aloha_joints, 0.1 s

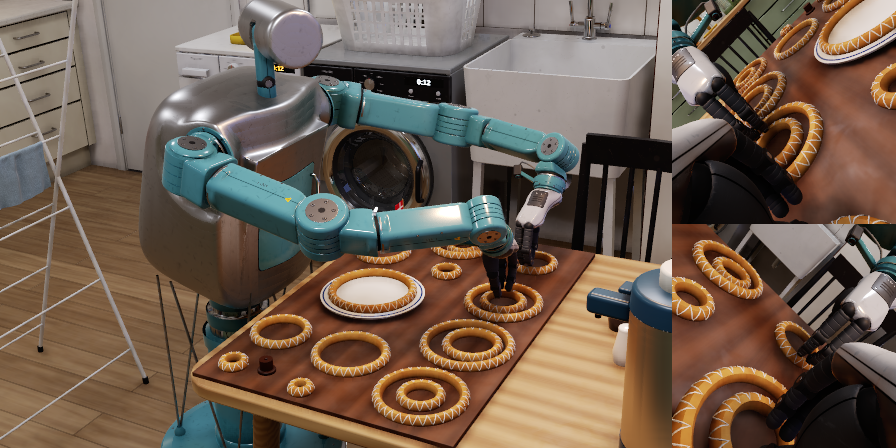R joints 90 7 -69 45 101 -70 -62, 636 8 54, 0 7 -100, -2 100 7, 14, tips 15 32 124, 21 62 126, 4 62 126. L joints 90 30 -73 55 113 -75 -72, 635 163 53, 0 -8 -100, 0 100 -8, 14, tips 15 -32 124, 21 -62 126, 5 -61 125. Torso joints 165. Base. Camera 1231 -1518 881, -49 78 -39, 86 51 -5
[1.576, 0.517, -1.266, 0.957, 1.965, -1.315, -1.257, 0.15, 0.015, -0.032, 0.124, 0.021, -0.062, 0.126, 0.005, -0.061, 0.125, 1.573, 0.117, -1.198, 0.790, 1.761, -1.225, -1.074, 0.15, 0.015, 0.032, 0.124, 0.021, 0.062, 0.126, 0.004, 0.062, 0.126, 0.165, 0.000, 0.000, 0.000]

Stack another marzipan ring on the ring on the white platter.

[1.577, 0.518, -1.267, 0.962, 1.964, -1.314, -1.253, 0.15, 0.015, -0.033, 0.124, 0.021, -0.062, 0.126, 0.005, -0.061, 0.125, 1.572, 0.121, -1.197, 0.796, 1.761, -1.224, -1.072, 0.15, 0.015, 0.033, 0.124, 0.021, 0.062, 0.126, 0.005, 0.062, 0.126, 0.165, 0.001, -0.054, -0.001]
